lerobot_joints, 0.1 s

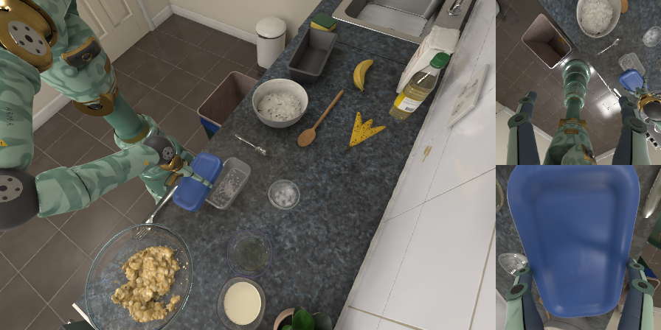R joints 15 86 -59 123 41 -50 -84, 249 -323 110, 25 -7 -97, -74 64 -23, 83, tips 0 -52 95, 0 53 95. L joints 104 15 -73 89 -77 110 -12, 358 -13 454, 0 0 -100, 0 -100 0, 83, tips 0 50 96, 0 -49 97. Torso joints 607. Camera 380 -607 716, 2 44 -90, 98 -20 -7
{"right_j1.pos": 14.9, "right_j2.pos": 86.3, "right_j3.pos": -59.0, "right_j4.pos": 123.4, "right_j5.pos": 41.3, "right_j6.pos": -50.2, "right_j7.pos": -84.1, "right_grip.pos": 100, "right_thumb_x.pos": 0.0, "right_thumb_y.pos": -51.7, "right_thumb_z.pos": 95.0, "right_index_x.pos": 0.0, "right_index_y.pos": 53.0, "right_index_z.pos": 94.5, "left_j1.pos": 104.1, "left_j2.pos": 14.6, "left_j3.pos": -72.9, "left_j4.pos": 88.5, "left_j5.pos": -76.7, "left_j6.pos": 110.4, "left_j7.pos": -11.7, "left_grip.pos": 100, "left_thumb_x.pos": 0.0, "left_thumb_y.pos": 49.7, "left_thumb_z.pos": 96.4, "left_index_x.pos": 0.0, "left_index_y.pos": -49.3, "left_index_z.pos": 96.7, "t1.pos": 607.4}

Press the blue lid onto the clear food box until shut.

{"right_j1.pos": 18.7, "right_j2.pos": 81.2, "right_j3.pos": -56.6, "right_j4.pos": 116.9, "right_j5.pos": 50.1, "right_j6.pos": -53.9, "right_j7.pos": -91.3, "right_grip.pos": 95, "right_thumb_x.pos": 0.0, "right_thumb_y.pos": -31.3, "right_thumb_z.pos": 100.3, "right_index_x.pos": 0.0, "right_index_y.pos": 21.6, "right_index_z.pos": 100.7, "left_j1.pos": 104.1, "left_j2.pos": 14.6, "left_j3.pos": -72.9, "left_j4.pos": 88.5, "left_j5.pos": -76.7, "left_j6.pos": 110.4, "left_j7.pos": -11.7, "left_grip.pos": 100, "left_thumb_x.pos": 0.0, "left_thumb_y.pos": 49.7, "left_thumb_z.pos": 96.4, "left_index_x.pos": 0.0, "left_index_y.pos": -49.3, "left_index_z.pos": 96.7, "t1.pos": 607.4}
